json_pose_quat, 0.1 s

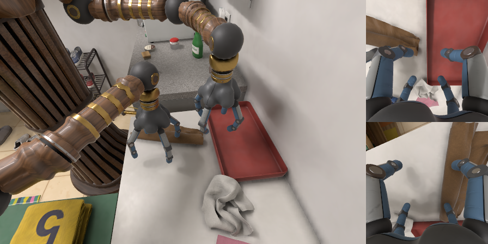R 581 -122 877, 2 -13 -99, 59 80 -9, 165, tips 0 -92 179, 92 0 179, 0 92 179, -92 0 179. L 781 -8 959, 0 0 -100, 34 94 0, 100, tips 0 60 179, 59 0 179, 0 -59 179, -60 0 179. Base. Camera 834 -444 1419, -26 62 -74, 94 33 -5
{"right": {"position": [0.581, -0.122, 0.877], "rotation": [0.030, 0.309, 0.949, -0.059], "gripper": 0.165, "thumb": [0.000, -0.092, 0.179], "index": [0.092, 0.000, 0.179], "middle": [0.000, 0.092, 0.179], "ring": [-0.092, 0.000, 0.179]}, "left": {"position": [0.781, -0.008, 0.959], "rotation": [0.002, -0.174, -0.985, -0.001], "gripper": 0.100, "thumb": [0.000, 0.060, 0.179], "index": [0.059, 0.000, 0.179], "middle": [0.000, -0.059, 0.179], "ring": [-0.060, 0.000, 0.179]}, "base": [0.000, 0.000, 0.000]}

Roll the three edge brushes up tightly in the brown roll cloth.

{"right": {"position": [0.583, -0.127, 0.875], "rotation": [0.030, 0.309, 0.949, -0.060], "gripper": 0.164, "middle": [0.001, 0.092, 0.180]}, "left": {"middle": [0.000, -0.060, 0.179]}}
